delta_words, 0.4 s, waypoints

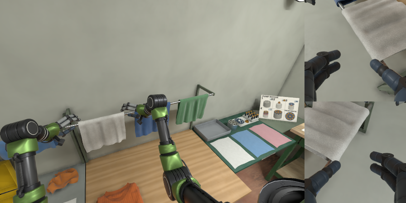R -148 449 651, -89 29 34, -40 -86 -31, 51, tips 0 -34 145, 12 33 147, -12 33 146. L -402 449 545, 39 28 88, -51 86 -5, 51, tips 0 35 145, 12 -33 147, -12 -34 147. Base. Head -22 30. Camera 1872, 0 50 86, 100 0 0

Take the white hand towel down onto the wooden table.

R left 14 up 8 away 15 tipaway 14 ccw 15 tipright 16 open 2t500499500i500501500m500500500 L left 1 up 8 away 20 tipnear 1 cw 15 tipleft 21 open 1t500501500i500500500m500499500 B500500500 E500500
